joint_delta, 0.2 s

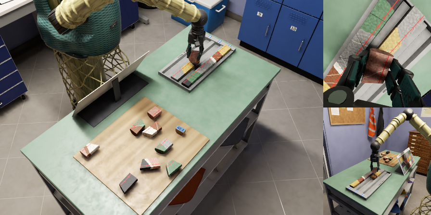R joints 131 5 45 102 -47 -53 140, 671 103 109, -1 -1 -100, -97 -24 1, 47. Torso joints 609. Base. Camera 1223 -1081 1210, -35 54 -77, 84 54 0

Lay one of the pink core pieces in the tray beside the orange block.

R498433495455548517632492 B500500500
